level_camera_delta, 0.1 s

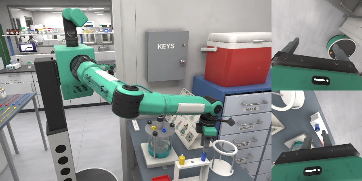R 309 523 649, -1 100 -2, -11 -2 -99, 34. L -283 605 1826, 0 100 0, 44 0 -90, 110. Base. Camera 736, -1 35 94, 100 2 0

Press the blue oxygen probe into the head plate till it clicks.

R500500500501500499500 L500500500
